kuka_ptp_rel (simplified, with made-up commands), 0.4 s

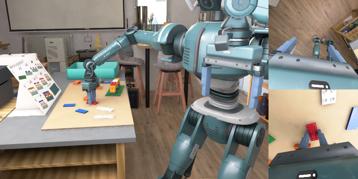R joints 64 101 -94 88 -83 60 48, 260 -625 24, 0 0 -100, 89 46 0, 31. L joints 113 61 -91 110 -72 104 -128, 402 272 302, 1 -1 -100, 0 -100 1, 110. Torso joints 387. Base. Camera 921 552 487, -61 -74 -29, -77 64 -2

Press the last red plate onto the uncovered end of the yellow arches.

R: PTP_REL {A1 2.80, A2 5.57, A3 2.38, A4 2.10, A5 0.36, A6 5.42, A7 -14.71}
R: GRIP(0.3)
L: PTP_REL {A1 0.03, A2 -0.04, A3 0.02, A4 -0.05, A5 0.03, A6 0.05, A7 0.00}
